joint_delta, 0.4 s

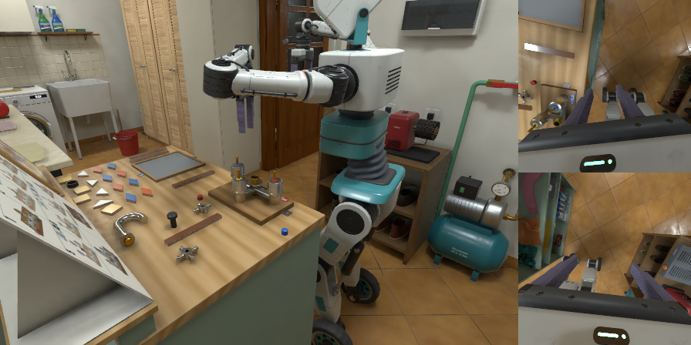R joints 128 50 -102 111 -62 97 -119, 384 -216 259, 0 0 -100, 0 -100 0, 128. L joints 100 52 -85 119 101 -98 77, 385 208 167, 0 0 -100, 17 -99 0, 56. Torso joints 370. Base. Camera -292 1054 481, 54 -73 -42, -81 -58 -2

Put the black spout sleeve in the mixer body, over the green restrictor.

R499499499497499500498500 L499499499497499500498500 B536500491
